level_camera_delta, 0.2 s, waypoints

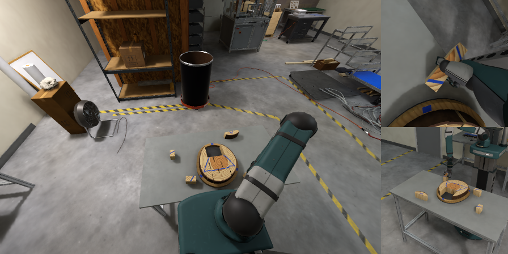R 379 928 339, -20 80 57, 26 60 -76, 0, tips 67 81 80, 22 52 76, 5 52 79. Base. Camera 976, 0 76 65, 100 0 0

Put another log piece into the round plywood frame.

R503485527500495500500t489504498i500500500m500500500 B500500500
